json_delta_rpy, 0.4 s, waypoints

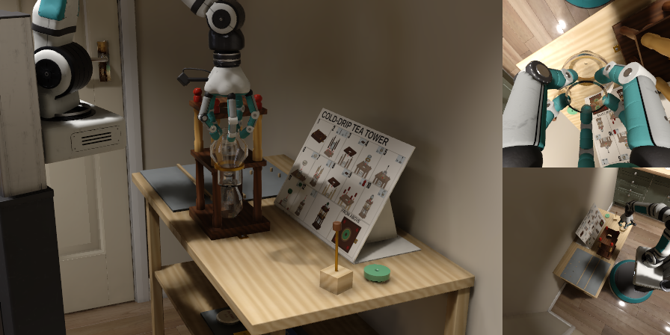R 307 -313 305, 0 -1 -100, 99 -15 1, 47, tips 0 -31 146, 29 -10 145, 19 26 146, -19 26 146, -30 -10 146. Base. Camera -581 -1522 715, 59 75 -31, 79 -62 0

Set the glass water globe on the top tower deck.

{"arm": {"position": {"x": 19.0, "y": 16.0, "z": 137.7}, "rotation": {"roll": 0.3, "pitch": 0.0, "yaw": 10.1}, "grip": 0.20, "thumb": {"thumb_x": 0.0, "thumb_y": 20.0, "thumb_z": -10.0}, "index": {"index_x": -26.1, "index_y": 9.9, "index_z": -14.0}, "middle": {"middle_x": -18.1, "middle_y": -25.0, "middle_z": -16.0}, "ring": {"ring_x": 17.0, "ring_y": -24.0, "ring_z": -15.0}, "little": {"little_x": 29.0, "little_y": 9.0, "little_z": -16.0}}}
